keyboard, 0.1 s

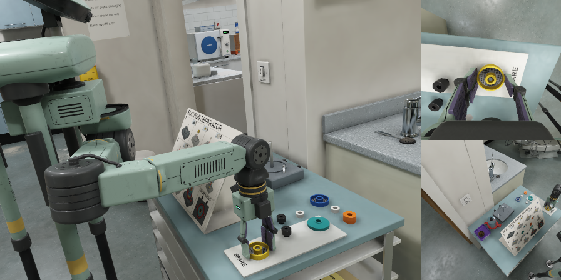R 54 518 710, 0 100 0, -88 0 -47, 54. Base. Camera 547, -4 32 95, 99 12 0

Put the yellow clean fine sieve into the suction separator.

> r10 x9
